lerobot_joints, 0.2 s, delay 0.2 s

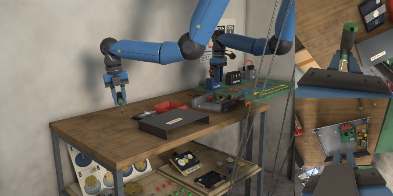R joints -2 6 96 0 -102 -7, 471 -201 139, 0 0 -100, 16 -99 0, 20. L joints 29 19 78 7 -101 120, 494 413 140, 0 -14 -99, -53 -84 12, 26. Torso joints 807. Base. Camera -465 1035 427, 76 -61 -24, -63 -77 -4
{"right_j1.pos": -2.1, "right_j2.pos": 5.6, "right_j3.pos": 96.4, "right_j4.pos": 0.0, "right_j5.pos": -101.8, "right_j6.pos": -6.8, "right_grip.pos": 21, "left_j1.pos": 29.1, "left_j2.pos": 18.9, "left_j3.pos": 78.0, "left_j4.pos": 7.4, "left_j5.pos": -100.7, "left_j6.pos": 120.2, "left_grip.pos": 28, "t1.pos": 806.7, "forward.pos": 0.0, "left.pos": 0.0, "turn_left.pos": 0.0}

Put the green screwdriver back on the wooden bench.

{"right_j1.pos": -2.1, "right_j2.pos": 5.5, "right_j3.pos": 96.4, "right_j4.pos": 0.0, "right_j5.pos": -101.8, "right_j6.pos": -6.9, "right_grip.pos": 21, "left_j1.pos": 34.1, "left_j2.pos": 23.8, "left_j3.pos": 70.6, "left_j4.pos": 0.5, "left_j5.pos": -94.4, "left_j6.pos": 125.1, "left_grip.pos": 1, "t1.pos": 806.7, "forward.pos": 0.0, "left.pos": -0.1, "turn_left.pos": 0.0}
